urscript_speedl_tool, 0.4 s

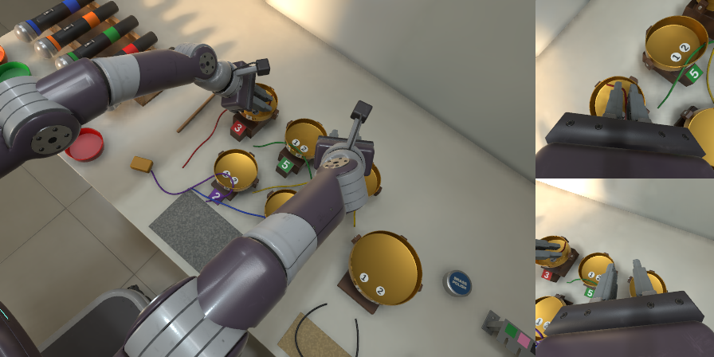R 208 564 338, 29 64 72, 96 -21 -20, 30. L 56 655 479, 64 75 18, -7 30 -95, 13. Camera 749, 9 91 40, 100 -10 0

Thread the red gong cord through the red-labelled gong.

speedl(in_tool([0.000, 0.000, 0.000, 0.00, 0.00, 0.00]), a=5) # right
rq_move(173) # right
speedl(in_tool([-0.020, 0.001, -0.006, 0.49, -0.52, 0.25]), a=5) # left
rq_move(219) # left
